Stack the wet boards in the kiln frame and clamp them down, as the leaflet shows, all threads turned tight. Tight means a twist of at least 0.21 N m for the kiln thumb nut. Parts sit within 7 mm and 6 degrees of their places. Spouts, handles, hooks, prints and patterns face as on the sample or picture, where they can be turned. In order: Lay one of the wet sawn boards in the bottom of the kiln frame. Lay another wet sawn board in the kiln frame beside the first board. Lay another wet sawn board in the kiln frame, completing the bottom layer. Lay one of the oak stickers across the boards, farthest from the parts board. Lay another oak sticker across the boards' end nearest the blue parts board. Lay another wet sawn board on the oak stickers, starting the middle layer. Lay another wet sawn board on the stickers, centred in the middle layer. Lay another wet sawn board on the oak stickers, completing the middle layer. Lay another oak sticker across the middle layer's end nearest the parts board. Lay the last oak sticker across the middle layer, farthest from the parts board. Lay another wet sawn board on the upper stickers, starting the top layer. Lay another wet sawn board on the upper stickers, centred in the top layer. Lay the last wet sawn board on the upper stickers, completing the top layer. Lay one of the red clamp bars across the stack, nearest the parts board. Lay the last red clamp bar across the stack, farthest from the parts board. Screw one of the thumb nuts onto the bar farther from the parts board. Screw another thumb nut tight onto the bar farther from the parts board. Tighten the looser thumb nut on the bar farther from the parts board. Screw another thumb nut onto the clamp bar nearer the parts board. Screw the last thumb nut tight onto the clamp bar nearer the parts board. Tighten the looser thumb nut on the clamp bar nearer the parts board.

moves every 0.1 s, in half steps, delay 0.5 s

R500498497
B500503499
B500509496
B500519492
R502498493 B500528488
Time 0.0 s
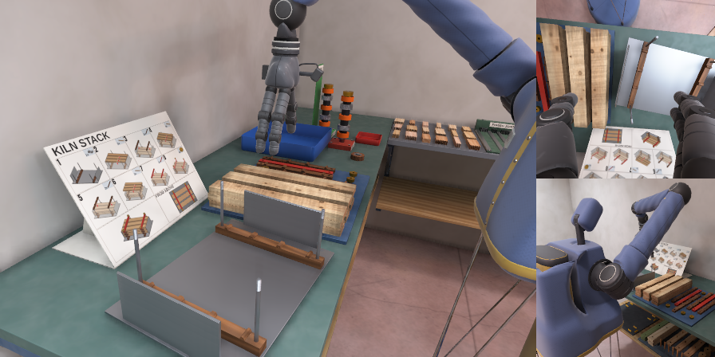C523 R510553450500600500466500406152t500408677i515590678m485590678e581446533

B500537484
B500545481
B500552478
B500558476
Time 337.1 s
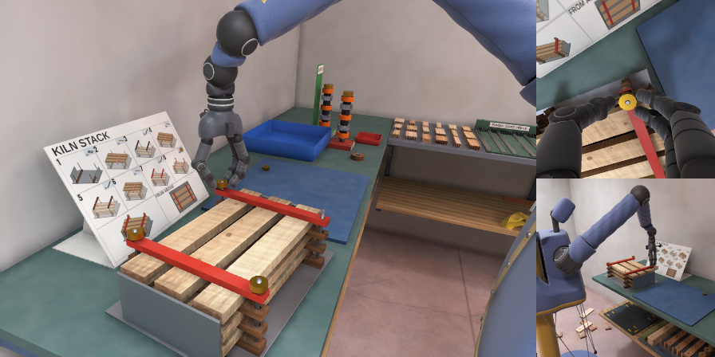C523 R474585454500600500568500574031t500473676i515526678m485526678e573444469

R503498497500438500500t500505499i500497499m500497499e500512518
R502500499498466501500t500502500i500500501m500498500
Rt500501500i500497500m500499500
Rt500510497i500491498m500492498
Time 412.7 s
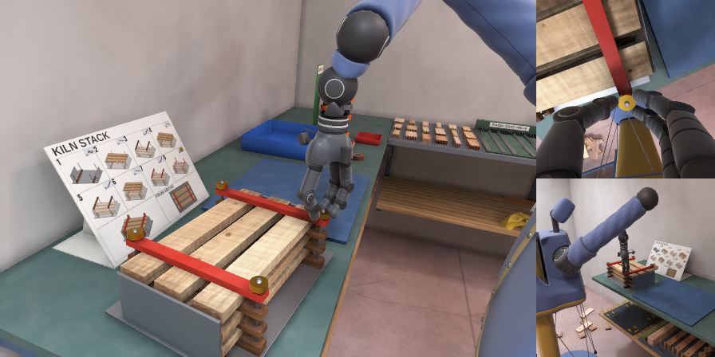C523 R533586422500600501578500562020t500477677i515520678m485519679e598450494

R502498496500556500500i500487495m500478492
R501496492500524500500i500490496m500476491
hold
hold
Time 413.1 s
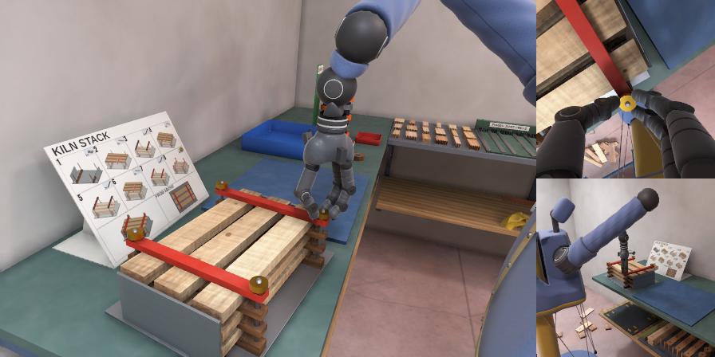C523 R533586422500600501595500532017t500480676i515517677m485521678e597451496

Rt500513495i500495498m500485495
Rt500502499i500499499m500497499
Rt500499500i500501500m500501500
Rt500497500i500502500m500502500
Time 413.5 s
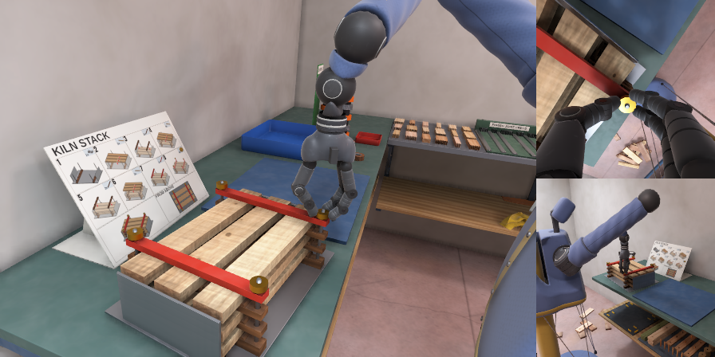C523 R533586423500600500600500509015t500480676i515515677m485522679e597452496

Rt500497500i500502500m500503500
Rt500494500i500507500m500506500
Rt500494500i500508500m500504499
Ri500509500m500502499
Ri500505500
hold
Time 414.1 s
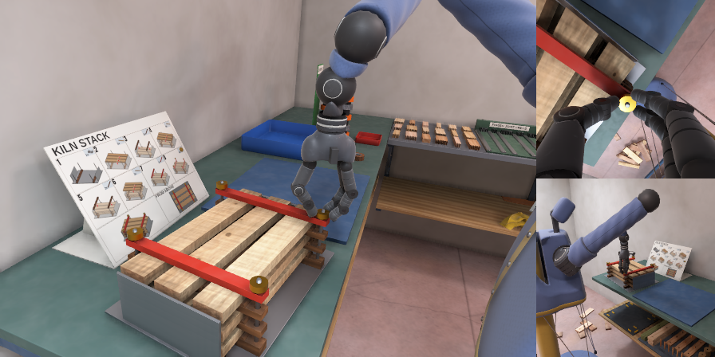C523 R533586422500600500600500508021t500478676i515519677m485524679e597452496

Ri500500501
hold
hold
Ri500499500
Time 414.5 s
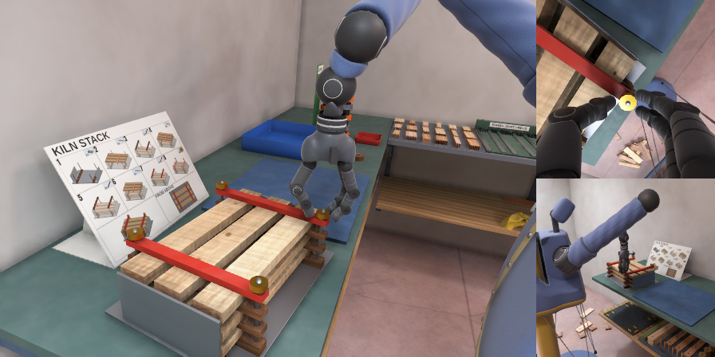C523 R533586422500600500600500508033t500472676i515527677m485528678e597452496

hold
R500500497
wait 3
R502494496
R500488497
R499474498
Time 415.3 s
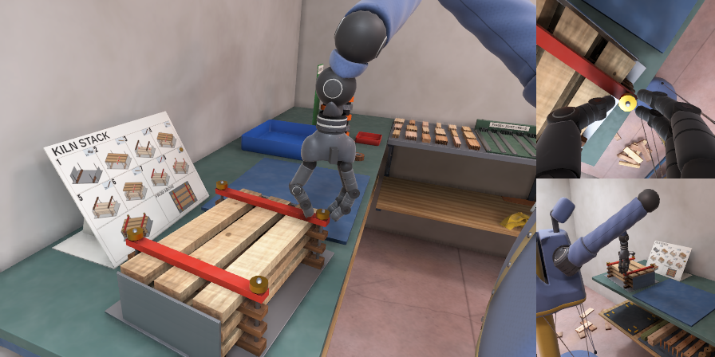C523 R533586422500600500600500508034t500471676i515528678m485528678e597452496

R493462501500498500500
R481458508500492500500
R465460517500486500500e512484492
R443470528500480500500e498488489
R425482538500474500500e482498489
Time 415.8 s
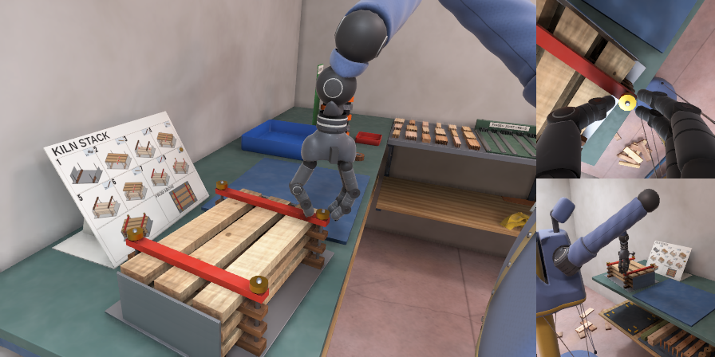C523 R533585422500600500600500508034t500471676i515528678m485528678e599451496

R416494546503470500500e470506489
R411500550501468502500e464508486
R411502550501468502500
R410502549501468502500
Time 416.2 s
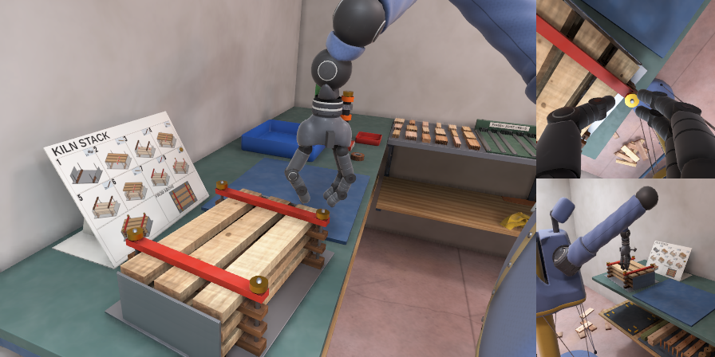C523 R527577425500600500599500515034t500472676i515528678m485528678e601447494

R411504547501468502500
R411506547501470502500e452512475
R411506547503470503500e451510471
R417506545503470503500e450512472
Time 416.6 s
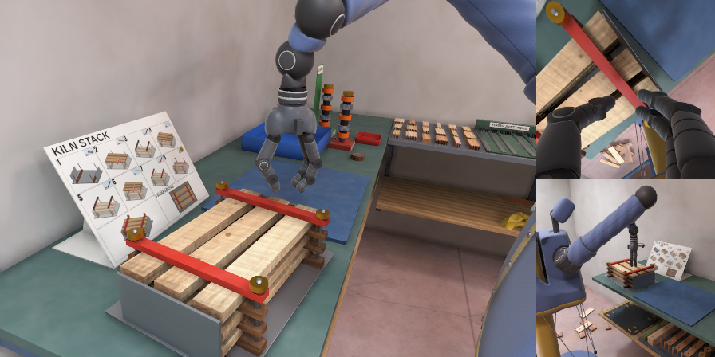C523 R509576436501600500593499537034t500471676i515528678m485528678e593448490

R432506537503474503500e456512477
R448504529501480502500
R467502517501488502500
R484500506501494502500
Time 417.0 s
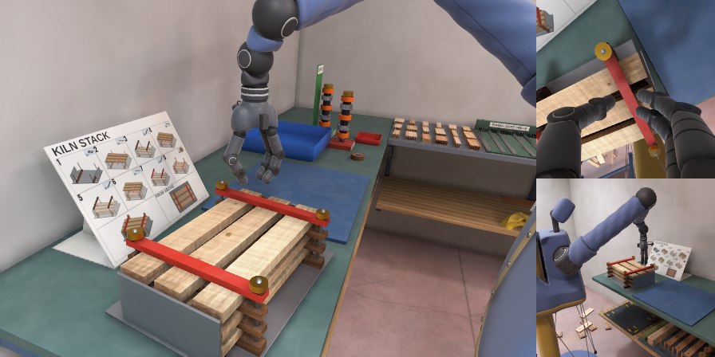C523 R489577446501600499582499557034t500471676i515528678m485528678e583450485

R494500500
hold
hold
hold
